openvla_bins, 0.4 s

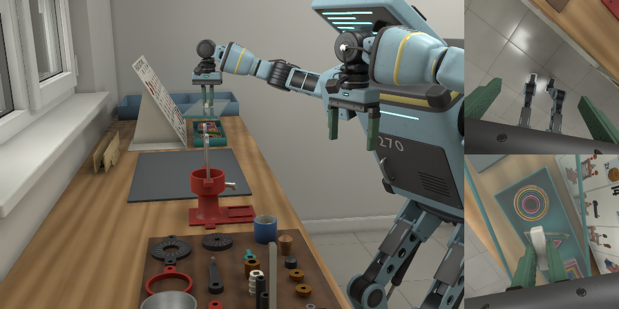R -95 -203 1898, 1 96 27, -99 -2 13, 16. L 273 -34 1107, 2 96 28, -52 -23 82, 110. Base. Camera 1328, -2 -96 -28

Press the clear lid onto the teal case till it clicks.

126 162 180 127 87 116 22 128 128 128 128 128 128 255 128 128 128
